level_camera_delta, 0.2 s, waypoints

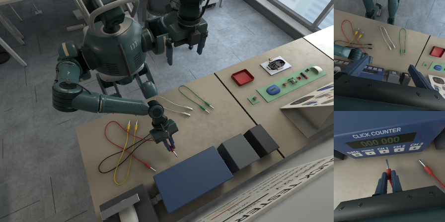R 14 746 235, 31 82 -47, -83 0 -55, 13. L 63 427 468, 0 100 0, 90 0 44, 110. Base. Camera 813, 0 87 49, 100 0 0

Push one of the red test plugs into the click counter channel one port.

R522519494500514499487 L500500500 B500500500
